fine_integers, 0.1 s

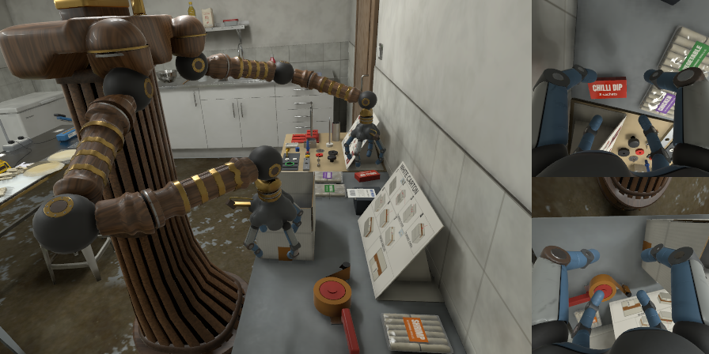R 484 -325 962, 0 26 -97, 70 69 18, 104, tips 0 -62 179, 62 0 179, 0 62 179, -62 0 179. L 795 450 885, -1 -1 -100, -44 -90 1, 117, tips 0 68 179, 68 0 179, 0 -68 179, -69 0 179. Base. Camera 629 -1102 1544, -18 88 -43, 98 17 -7
48379,-32487,96157,-11470,-27934,-3644,10436,0,-6206,17889,6190,-2,17860,27,6190,17897,-6195,-18,17877,79539,45027,88487,30506,-7047,-121,11681,0,6823,17872,6803,-12,17882,-9,-6817,17856,-6857,-38,17878,0,0,0

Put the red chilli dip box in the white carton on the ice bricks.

48380,-32484,96136,-11464,-27925,-3656,10438,0,-6193,17885,6168,2,17869,26,6195,17891,-6165,-18,17873,81793,48025,86473,30660,-6652,-5,11739,0,6842,17875,6835,-13,17861,-10,-6902,17854,-6893,-38,17881,13,-1,3
